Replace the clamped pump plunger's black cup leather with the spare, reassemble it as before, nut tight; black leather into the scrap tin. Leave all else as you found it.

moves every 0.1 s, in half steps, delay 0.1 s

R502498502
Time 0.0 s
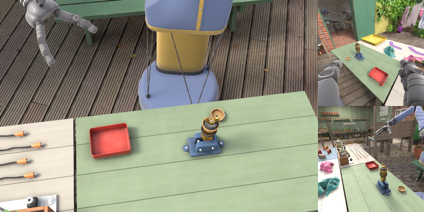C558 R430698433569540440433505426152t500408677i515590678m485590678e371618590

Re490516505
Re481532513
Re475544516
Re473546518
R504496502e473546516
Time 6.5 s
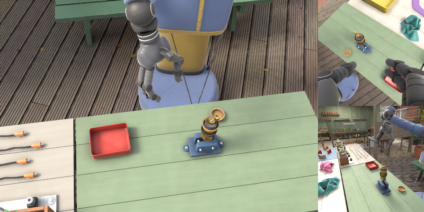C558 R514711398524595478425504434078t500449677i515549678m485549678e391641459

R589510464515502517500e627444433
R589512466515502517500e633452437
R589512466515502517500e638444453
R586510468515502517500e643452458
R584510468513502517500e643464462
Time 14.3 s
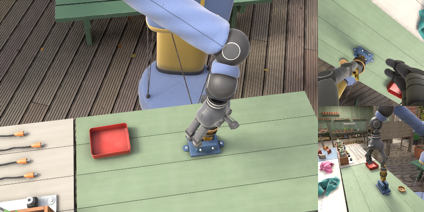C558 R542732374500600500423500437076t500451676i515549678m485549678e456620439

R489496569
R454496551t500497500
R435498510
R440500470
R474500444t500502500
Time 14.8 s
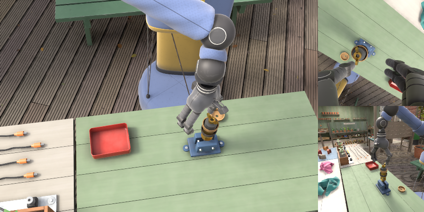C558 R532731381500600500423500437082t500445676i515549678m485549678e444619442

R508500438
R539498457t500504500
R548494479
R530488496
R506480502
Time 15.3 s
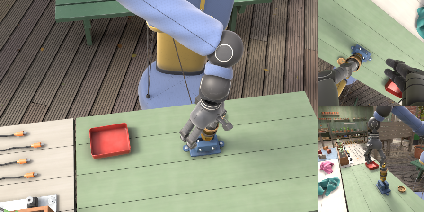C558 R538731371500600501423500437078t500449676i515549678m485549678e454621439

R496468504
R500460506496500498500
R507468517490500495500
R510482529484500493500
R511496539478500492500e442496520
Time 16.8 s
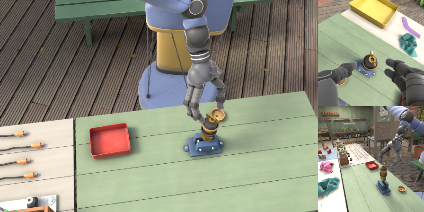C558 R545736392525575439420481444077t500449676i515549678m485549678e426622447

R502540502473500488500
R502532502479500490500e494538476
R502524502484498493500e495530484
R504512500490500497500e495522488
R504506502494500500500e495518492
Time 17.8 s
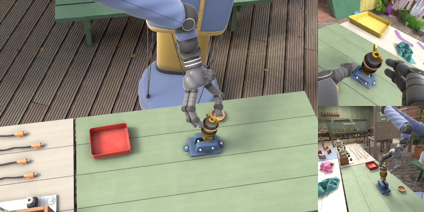C558 R545743391530563428418478447077t500449676i515549678m485549678e427630441

hold
R504504496
R507510488
R512518479
R514520475
R509518481
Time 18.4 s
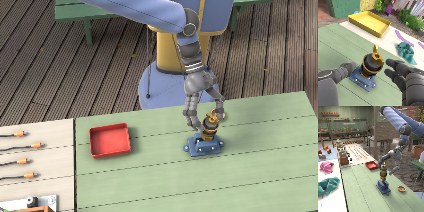C558 R547747387530563428418478447077t500449676i515549678m485549678e428634438

R505508492
R504500500
R504498502
hold
hold
Rt500519500m500486500
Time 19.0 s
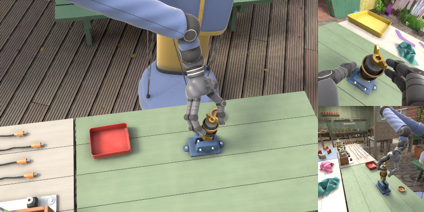C558 R547748386530563428418478447077t500449676i515549678m485549678e428636437

Rm500487501
Rt500518500m500487501
Rt500509500m500487500
Rt500510500m500487499
Rt500511499m500489499
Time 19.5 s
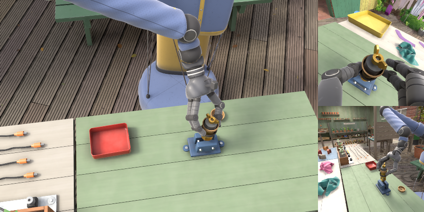C558 R547748386530563428418478447048t500470677i515549678m485531679e428636437

Rt500511498m500492499
Rt500510497m500486498
Rm500485497
Rt500509496m500484496
Rt500508495m500482494
Rm500481494
Rt500509495
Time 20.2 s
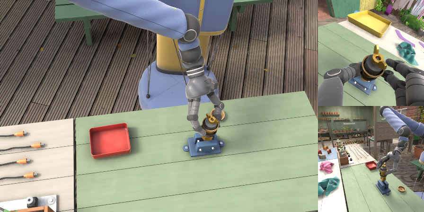C558 R547748386530563428418478447044t500471676i515549678m485527679e428636437

R502490502
R502482502
R502464502
R504446504e486470523
R504424504e484458533
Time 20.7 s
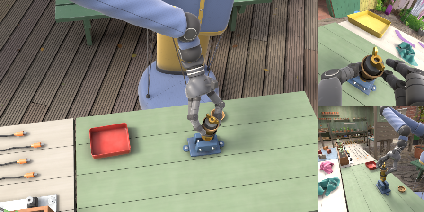C558 R547742385530563428418478447045t500470675i515549678m485525679e427632440

R504416504e481456537
R502416504e479460539
R502426504e482468533
R498444504e482478527
R494460502e483488521
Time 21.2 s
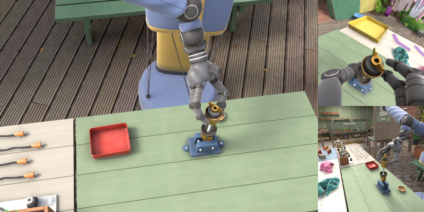C558 R547724386530563428418478447045t500470675i515549678m485525679e424621449

R486482503500502500500e481498513
R478496504500504500500e479506507
R468516506500506500500e478514502
R458530505500508500500e474522498
R445544506498510500500e466530496
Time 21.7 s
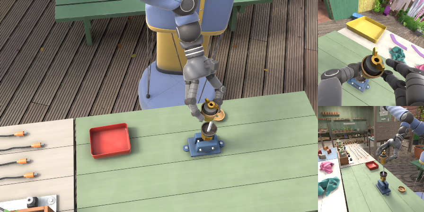C558 R540725386527563428417478449045t500470675i515549678m485525679e419622451

R433554509500510500500e460538497
R427560509500512500500e456542497
R423564509500514500500e456544495
R425568509500512502500e460548493
R431574509500512502500e461556489
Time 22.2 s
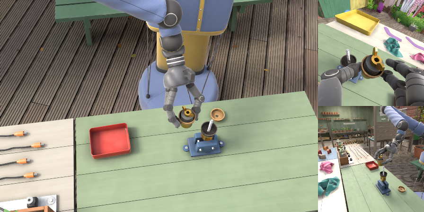C558 R522741387520563425412479458045t500470675i515549678m485525679e409632450

R439582508500510502500e465564484
R449590506500510500500e471572478
R463590507e476578476
R476592506500504502500e480582473
R486584505e488578473
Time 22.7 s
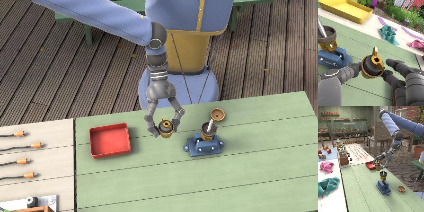C558 R508765388514563424409478465045t500470675i515549678m485525679e403650443

R494572504500502500500e487572479
R500554504e485560487
R502538504e484546493
R502522504
R502510504
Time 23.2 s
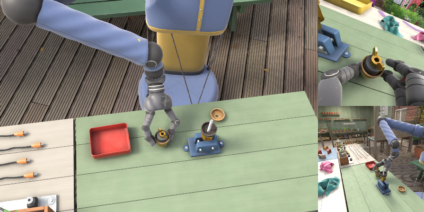C558 R506782388513563423408478466045t500470675i515549678m485525679e403663439

hold
hold
R502500502t500501501m500498500
Rt500499500m500499500
Rt500499500i500502500m500501500
Rt500498499i500503500m500502499
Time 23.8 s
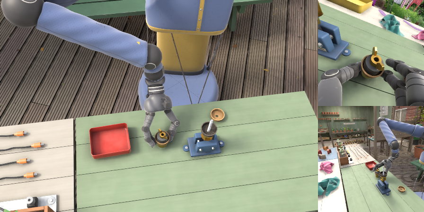C558 R506783388513563423409478466048t500468676i515550678m485527679e402664439

Rt500497500i500505500m500504500
Rt500489500i500508500m500512499
R501498510t500483501i500512500m500522499
R501496520i500508500
R497492536i500502500e486516505
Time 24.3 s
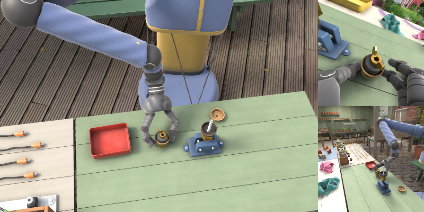C558 R506783390513563423408478466079t500452676i515561678m485546678e402664439

R497484544i500496500m500504500e473524510
R496464534500498500500i500494500e469506520
R499442518500496500500i500493500e468474532
R505420508500494498500t500499500i500493500e467452544
R512406503500494498500i500493500
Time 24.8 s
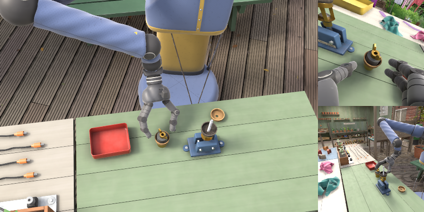C558 R505772397516563424409479463080t500450676i515554678m485550678e397659444

R530404498502492496500
R553412494502492496500
R575428489500492496500e540448495
R593446488500492498500e562454476
R601458487502492498500e568466471
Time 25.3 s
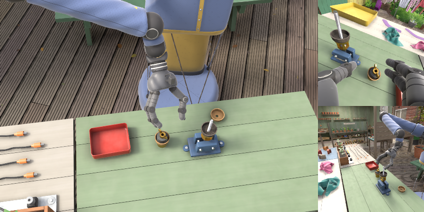C558 R517753395523563426411482458078t500449676i515550678m485550678e404643446

R601466487502492496500e568476471
R595470489500492496500
R585476490498494496500
R567494485500496498500
R552510478500496498500
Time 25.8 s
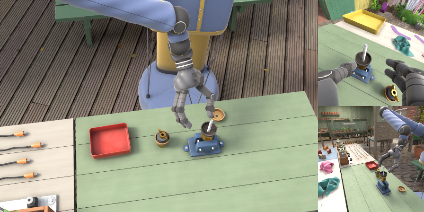C558 R542746391528563428414485452078t500449676i515550678m485550678e423638438

R532522474
R516526477e501534482
R509520487
R506510494
hold
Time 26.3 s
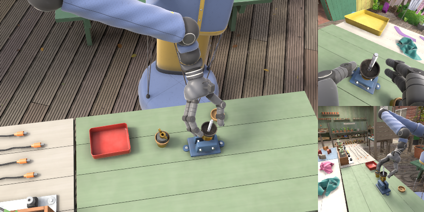C558 R547752386530563428414485451078t500449676i515550678m485550678e426644434

hold
hold
Rt500515500m500485500
hold
Rt500512500m500486500
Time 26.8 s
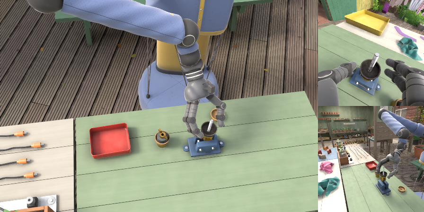C558 R547752385530563428414485451062t500460676i515550678m485540678e425644434

Rm500491500
Rt500504500m500492500
Rt500506500m500488499
Rt500507500m500484498
Rt500509499m500483496
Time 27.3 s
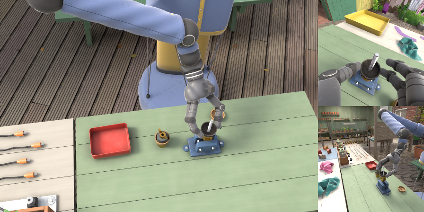C558 R547752385530563428414485451056t500462678i515550678m485533679e425644434

Rt500510498m500482495
Rt500511497
hold
hold
R502490502
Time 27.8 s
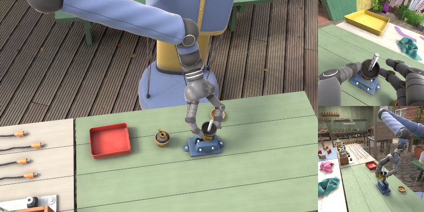C558 R547752385530563428414485451055t500463677i515550678m485532679e425644434

R502476502
R504454502
R504436502
R502414502e483450537
R502402502e483444543
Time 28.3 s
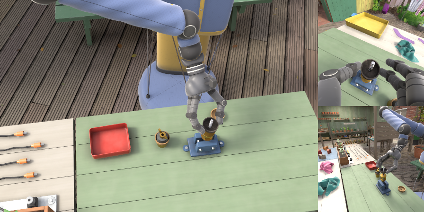C558 R547736385530563428414485451054t500464677i515550678m485532679e424636439

R502406502e481448543
R498422502
R482450501502504500500
R464474501504510500500
R442500502504514500500
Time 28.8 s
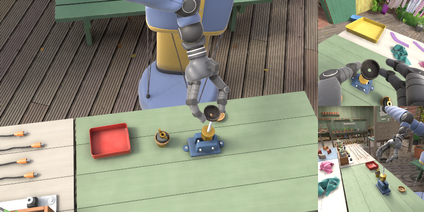C558 R542722385528564428412486454054t500464677i515550678m485532679e419626448

R425516505506516500500e458504521
R410524504508520501500e452508525
R401526505508524501500e450510527
R397528505508524503500e448516526
R397528505510524503500e448516526
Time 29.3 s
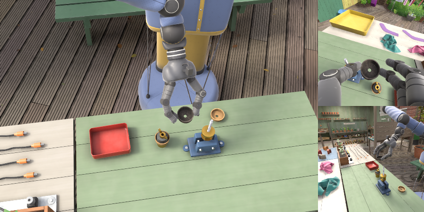C558 R515730386513569429405488471054t500464677i515550678m485532679e407627455

R397528505510524503500e446518526
R397528505510524503500e448520526
R398528503510524503500e448522528
R398528503510524501500e448522532
R398528503508524501500
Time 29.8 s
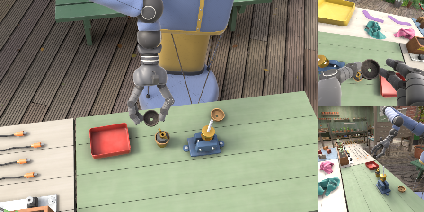C558 R490737387500575434401490489054t500464677i515550678m485532679e393632463

R395528505508526503500
R397530505510524503500e452528529
R400534503510524503500e454530529
R410548502508522503500e459540517
R422566503506518502500e465548508
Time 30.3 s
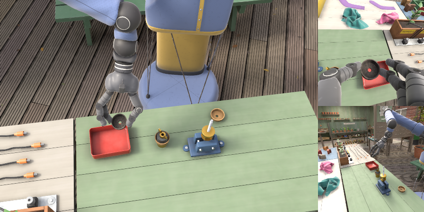C558 R460749387485580442401489510054t500464677i515550678m485532679e380640471

R446578502504512502500e476550492
R468580502502508502500e485550483
R488570503502504500500e493544479
R498552504500502500500
R500530502
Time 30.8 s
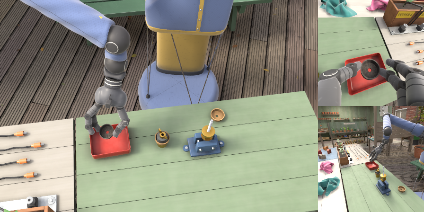C558 R454768388482581444402489515054t500464677i515550678m485532679e377650467

R502514502
hold
R504498502
hold
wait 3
R502504500
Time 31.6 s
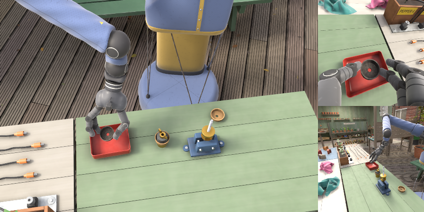C558 R454769387482581444402489515054t500464677i515550678m485532679e377652466

R502516496
R503532492
R501546490
R500548494e501532484
R502542498
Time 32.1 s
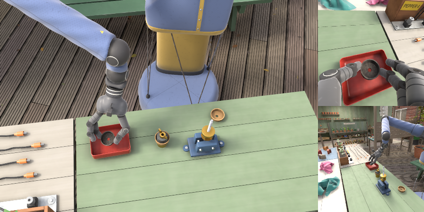C558 R454779385482581444402489515054t500464677i515550678m485532679e378657462

R504526502
R502512504
R502502502
R502498502
hold
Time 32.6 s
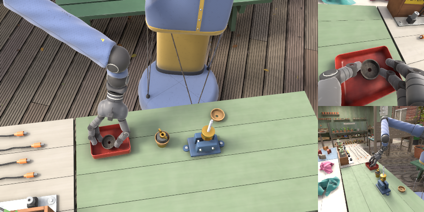C558 R454782385482581444402489515054t500464677i515550678m485532679e378660460

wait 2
Rt500501500m500499500
Rt500501500
Rt500499500i500501500m500501500
R502496502t500498500i500503500m500501500
R502488502t500497500i500504500m500502500
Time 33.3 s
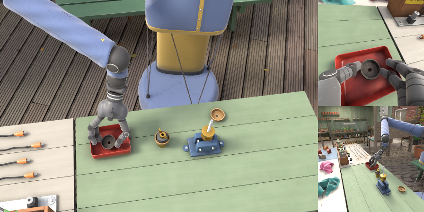C558 R454782385482581444402489515059t500461677i515550678m485535679e378660461

R502476502t500496500i500505500m500503500
R502458500t500487499i500510500m500517499
R502440500t500489500i500506500m500515499
R506420502i500502500m500510499e496458526
R514406505t500498500i500497500e500448528
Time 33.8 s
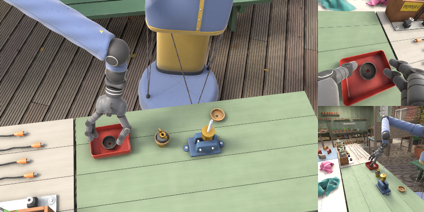C558 R454770385482581444402489515082t500449677i515559678m485549679e378653465

R531414512498496502500i500494500e511450517
R551432518498494502500i500493500
R572460525496492502500i500493500
R590484530494490502500
R600502535494488502500e572476445
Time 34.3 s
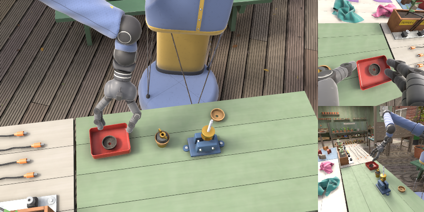C558 R471756391486578440401488509078t500449677i515550678m485550678e387641462

R604508535494488500500e582478442
R606512537494488500500e591482438
R604512537494488500500e597488437
R604512537494488500500e603488439
R604512537494488500500e612490442
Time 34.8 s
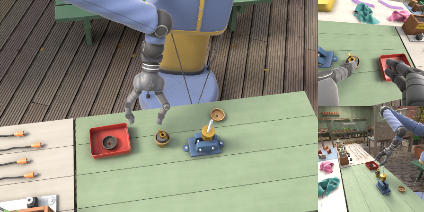C558 R498760400492575434401489499078t500449677i515550678m485550678e414634445

R604512537494488502500e622492444
R604512535494488502500e628494449
R604512537494488500500e633496455
R604512537492488499500e635500461
R602512537492486501500e638504470
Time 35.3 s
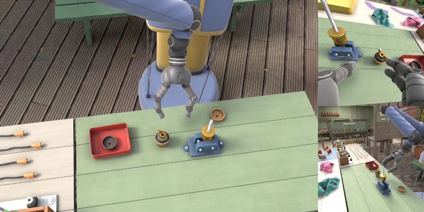C558 R522763408498571429401488490078t500449677i515550678m485550678e452631432

R602514537494486502500e640506478
R602510537494488500500e639506488
R604512537494488500500e637512494
R600512535494488500500e628516501
R596512533494488500500e627508513
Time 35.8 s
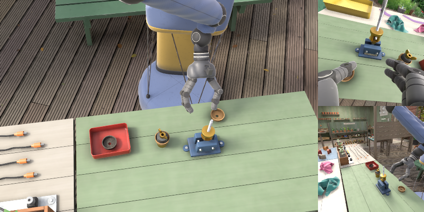C558 R549767417506567426403486480078t500449677i515550678m485550678e490632430

R582514530494490500500e628484531
R564518525494492500500e625464551
R541524517e597472545
R521530510500496500500e559502522
R506524502
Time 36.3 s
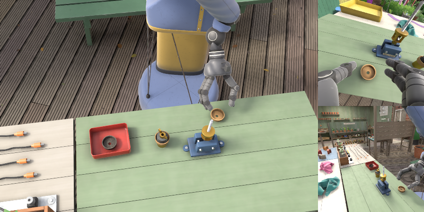C558 R563772422510563423404485475078t500449677i515550678m485550678e521627440

R500516502
R498504502500500500500
hold
hold
hold
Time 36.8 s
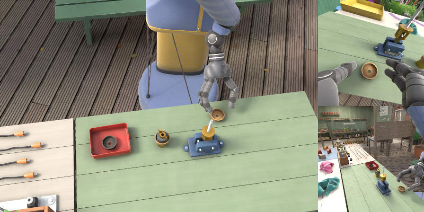C558 R563775422511564424405485474078t500449677i515550678m485550678e522629439

hold
hold
hold
R500498502
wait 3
R500506498
R498514494
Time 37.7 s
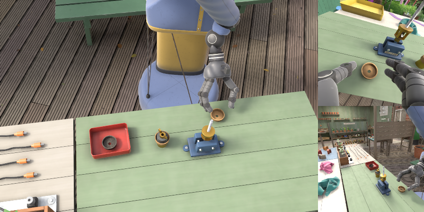C558 R563775422511564424405485474078t500449677i515550678m485550678e522630439

R499526490
R497534488
R499536492
R500530496e496544474
R500520502e492534477
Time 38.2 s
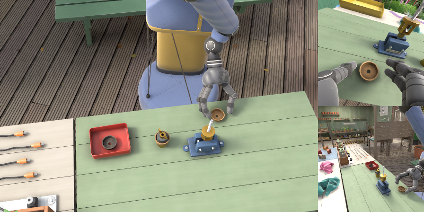C558 R563784419511564424405485474078t500449677i515550678m485550678e523638434

R500510502e491520485
hold
hold
Rt500501500m500485500
Rt500521499
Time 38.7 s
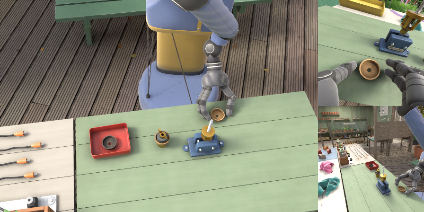C558 R562785419511564424404486474078t500449677i515550678m485549678e522641433

Rm500485500
Rm500491500
Rt500509499m500490499
Rm500483497
Rm500483497
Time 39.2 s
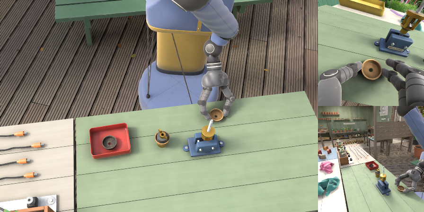C558 R562785419511564424405485474055t500466677i515550678m485537679e522641433

hold
hold
R502490502m500486497
R502478502
R500458502e485452521
